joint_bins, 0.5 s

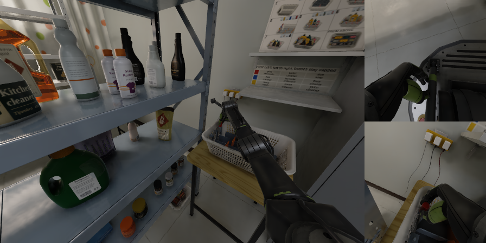R joints 73 43 -24 30 19 -62 49, 636 -648 864, 29 6 -95, 37 -93 6, 12, tips 13 33 124, 24 59 124, 6 62 125, -10 43 56, -22 42 51. L joints -35 8 -7 72 17 -25 35, 61 180 319, -30 -48 -82, -74 -43 52, 17, tips 15 -30 124, 23 -62 125, 6 -63 125, -10 -41 66, -21 -39 60. Torso joints 290. Base. Head -29 29. Camera 99 -45 1286, 77 -42 -48, -48 -88 0

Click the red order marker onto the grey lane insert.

129 128 128 125 128 130 126 1 128 128 128 128 128 128 128 128 128 128 128 128 128 128 128 128 128 128 128 128 128 128 46 128 128 128 128 128 128 128 128 128 128 128 128 128 128 128 128 128 128 128 128 128
